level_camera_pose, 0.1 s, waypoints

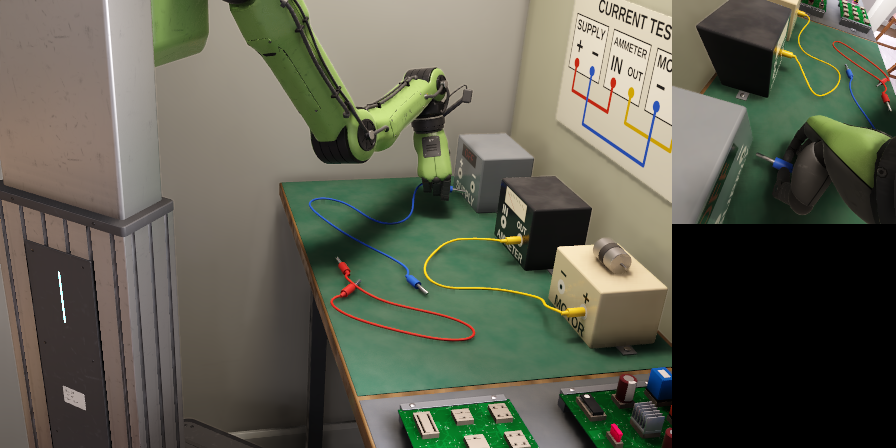R 243 636 1497, 21 88 42, 1 43 -90, 2, tips 18 35 105, 18 57 108, 7 45 62, -10 43 56. Base. Camera 670, 2 43 90, 100 -4 0
R561659624521588542501543410002t500500500i500500500m500500500r500500500 B500500500

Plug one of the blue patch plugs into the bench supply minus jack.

R565659625521589541500542409000t501505498i501494497
